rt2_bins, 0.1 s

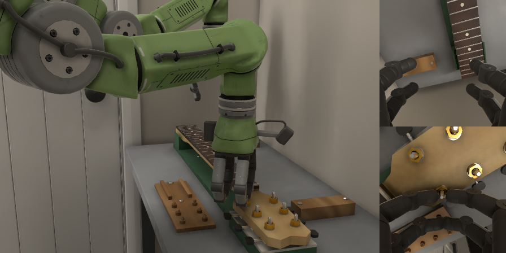R 391 -34 914, -1 0 -100, -49 -87 0, 7, tips 19 -12 131, 18 11 131, -18 6 130, -18 -6 130. L 482 413 1014, 0 0 -100, -97 26 0, 66, tips 19 41 146, 18 -41 146, -18 -41 146, -18 41 146. Base. Camera 159 -706 1222, 22 94 -24, 97 -23 0

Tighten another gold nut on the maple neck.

0 128 128 128 128 128 128 255 128 116 137 128 145 142 128 142 140 128 114 140 128 128 128 128 128 128 121 128 128 128 128 128 128 128 128 128 128 128 128 128 128 128
